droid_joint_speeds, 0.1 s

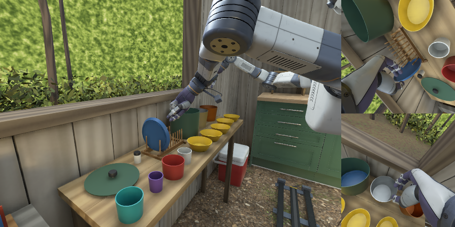R joints 77 52 -51 91 72 -80 37, 638 -280 285, 0 26 -97, 100 0 0, 20, tips 15 29 125, 24 65 126, 6 64 125, -10 40 67, -21 39 60. L joints 114 38 -120 108 60 -69 -6, 606 231 187, 43 74 -52, -48 67 56, 20, tips 15 -30 124, 24 -64 125, 6 -65 125, -10 -40 66, -21 -39 59. Torso joints 656. Base. Camera 226 785 362, 55 -80 -24, -82 -57 0

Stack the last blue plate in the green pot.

[0.00, 0.00, 0.00, 0.01, 0.00, 0.00, 0.01, 0.79, 0.000, 0.000, 0.000, 0.000, 0.000, 0.000, 0.000, 0.000, 0.000, 0.000, 0.000, 0.000, 0.000, 0.000, 0.000, -0.06, 0.08, -0.04, -0.04, -0.08, 0.09, -0.05, 0.79, 0.000, 0.000, 0.000, 0.000, 0.000, 0.000, 0.000, 0.000, 0.000, 0.000, 0.000, 0.000, 0.000, 0.000, 0.000, 0.000, 0.000, 0.000, 0.00]
